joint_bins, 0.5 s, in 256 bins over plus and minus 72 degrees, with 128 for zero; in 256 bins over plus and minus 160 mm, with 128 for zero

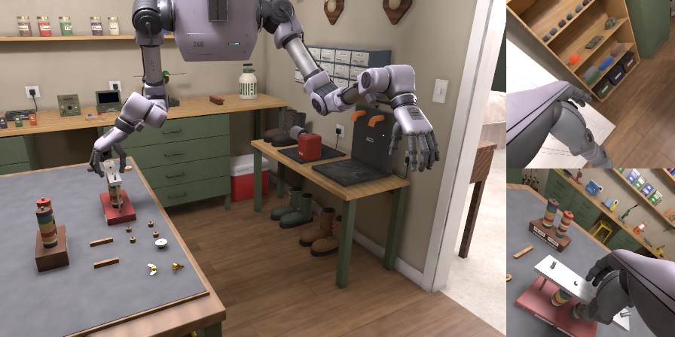R joints -30 1 127 -35 -87 75, 243 -373 153, 0 0 -100, 25 -97 0, 44, tips 15 16 125, 23 76 126, 5 75 125, -12 42 59, -27 39 53. L joints 24 25 91 25 -78 0, 592 425 254, 0 0 -100, -100 0 0, 96, tips 15 12 123, 26 -105 124, 5 -106 125, -16 -106 122, -40 -102 103. Torso joints 754. Base. Camera 1413 -163 584, -91 20 -36, 21 98 0

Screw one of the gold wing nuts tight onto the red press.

128 131 139 133 125 114 118 128 129 128 128 128 128 128 128 128 128 127 132 128 127 130 128 128 128 128 128 128 255 128 128 128 128 128 128 128 128 128 128 128 128 128 128 128 128 128 128 128
